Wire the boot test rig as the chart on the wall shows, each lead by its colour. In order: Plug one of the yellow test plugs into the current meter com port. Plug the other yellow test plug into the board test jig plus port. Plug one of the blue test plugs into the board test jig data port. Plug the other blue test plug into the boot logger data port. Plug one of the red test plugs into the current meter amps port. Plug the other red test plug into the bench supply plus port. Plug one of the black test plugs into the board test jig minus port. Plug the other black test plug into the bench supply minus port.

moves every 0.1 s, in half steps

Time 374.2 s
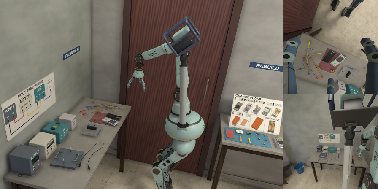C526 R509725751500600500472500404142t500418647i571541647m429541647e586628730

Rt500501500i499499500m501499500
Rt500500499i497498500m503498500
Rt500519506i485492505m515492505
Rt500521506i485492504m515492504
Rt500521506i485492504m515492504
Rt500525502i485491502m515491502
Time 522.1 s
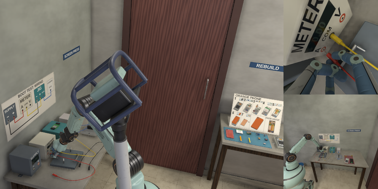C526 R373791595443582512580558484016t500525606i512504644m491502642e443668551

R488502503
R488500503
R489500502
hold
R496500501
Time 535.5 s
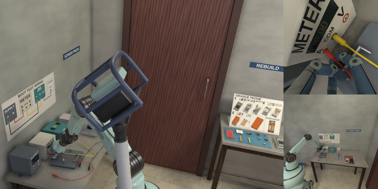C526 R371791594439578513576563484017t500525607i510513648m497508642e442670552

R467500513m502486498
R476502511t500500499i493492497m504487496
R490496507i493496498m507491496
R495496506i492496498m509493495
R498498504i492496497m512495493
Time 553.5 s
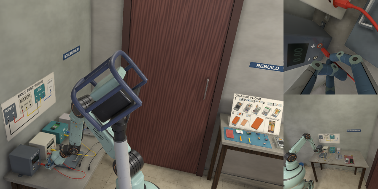C526 R373791568426567504564572474011t500526609i508501640m494501640e439667546

R494500502
R493500500
R493500500
hold
R497500499
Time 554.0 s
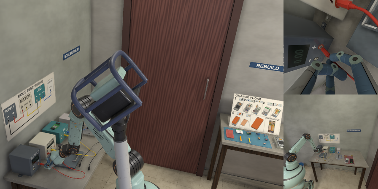C526 R371791568426567504564572474010t500525609i508501640m494502640e439667545

hold
hold
R497500499
R493500500
R488500501
R486502500
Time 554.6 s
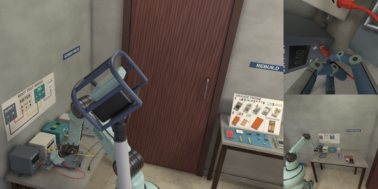C526 R370791568426567504564572474011t500526609i508501640m494502640e438667545

R487500502
R485498503
R483498504t500500501
R481500504
R483500504t500500497
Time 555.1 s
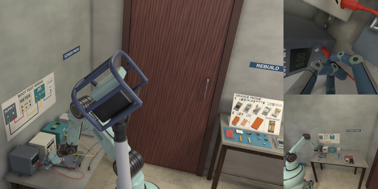C526 R368791569427568504565572474011t500525610i507503640m494503640e438668545

R482500505t500499497
R477502506i489495493m511495493
R477502506
R475500505
R471502508501500502500
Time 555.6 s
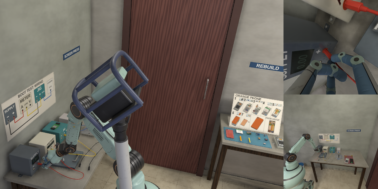C526 R367791569427568504565571474013t500525607i507505640m493506640e438668544

R468502507t500501501
R497504499500500500500
Rt500501502
Ri488495493m512495493
Rt500500499
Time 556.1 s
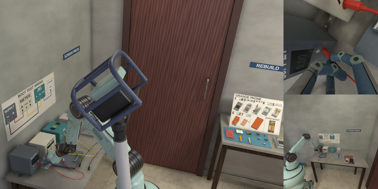C526 R367791569427569504566571474012t500526609i508503640m493503640e438668544

Rt500499497
Rt500499498
R494502502501500502500
R498502501
R503502501501500502500
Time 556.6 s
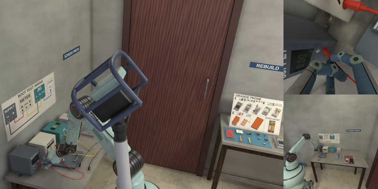C526 R367791569427568504565572475011t500525607i508502640m493502640e438668544

hold
hold
hold
Rt500501502i506503499m494503499
Rt500500499
Ri506504499m494504499
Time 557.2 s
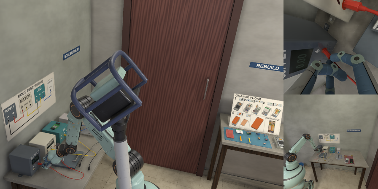C526 R367791569427568505565572475015t500525608i510503639m490503639e438668545

Ri508505502m492505502
Ri508506505m492506505
Rt500500501i503503504m497504504
Ri499502503m501502503
Ri499501502m501501502
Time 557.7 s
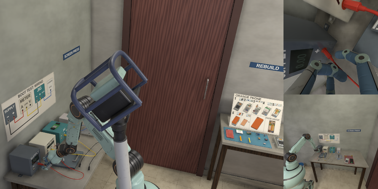C526 R367791569427568505565572475027t500525607i517509643m483509643e438668545

Rt500501502i500501503m500500503
Rm499501503
Rt500500503i501501502m499501502
Rt500500503
R502498499
R509488499500498500500
R518474498500494500500
R536456500502486499500
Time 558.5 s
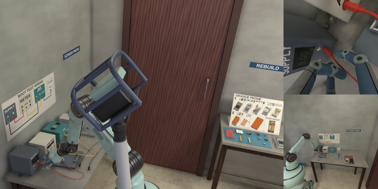C526 R369788569427568503565572476029t500525611i518511646m482511646e440665544

R553442503502476499500
R561448511502466499500
R562464520502458496500
R565478531504448495500
R568488536505442497500
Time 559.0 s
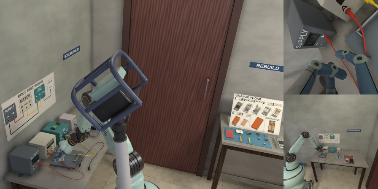C526 R386777572431569481570571502029t500525611i518511646m482511646e453657550

R573494540505438497500
R577496542506436498500
R578498543506434498500
R577500542506434498500
R577502542507432500500
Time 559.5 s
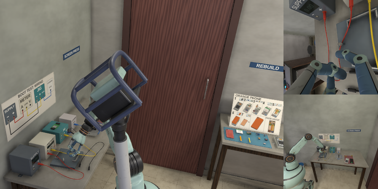C526 R407775582453572449557569546029t500525611i518511646m482511646e460663563

R577502542507434500500
R577502542506434501500
R575504538506434501500
R573508535505434504500
R567516527505440504500
